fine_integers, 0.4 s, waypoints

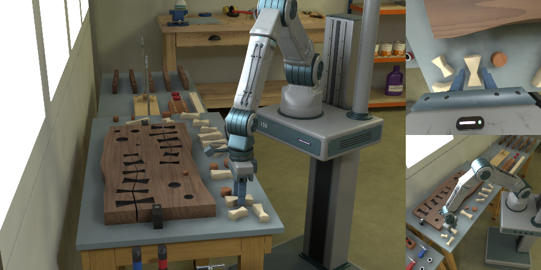R 522 229 26, 0 -1 -100, -43 -90 1, 39. Base. Camera 1357 1238 723, -54 -76 -36, -82 58 0
52163,22879,2620,30598,-6884,-8,3914,0,0,0

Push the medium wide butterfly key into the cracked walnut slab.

52157,22868,2661,30520,-6858,-60,14,16,0,3
